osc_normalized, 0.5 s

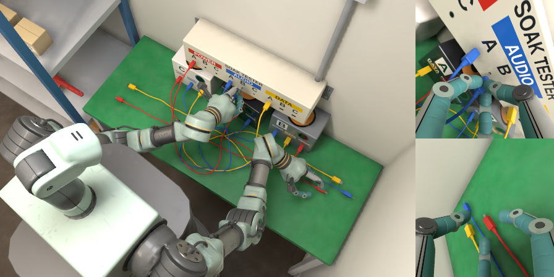R 538 -338 46, 15 -81 -57, -11 56 -82, 45, tips 0 -31 146, 26 15 147, -26 15 146. L 572 27 224, 86 6 -51, 50 4 86, 5, tips 0 6 145, 13 -5 146, -10 -4 147. Base. Camera 60 -323 1372, 27 26 -93, 63 -77 -3

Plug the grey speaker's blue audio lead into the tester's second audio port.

[0.000, 0.000, 0.000, 0.000, 0.000, 0.000, 0.37, 0.000, 0.000, 0.000, 0.000, 0.000, 0.000, 0.000, 0.000, 0.000, 0.024, 0.003, -0.002, 0.000, 0.000, 0.000, 1.00, 0.000, -0.030, -0.019, -0.047, 0.021, -0.037, 0.038, 0.024, -0.041, 0.000, 0.000, 0.000]
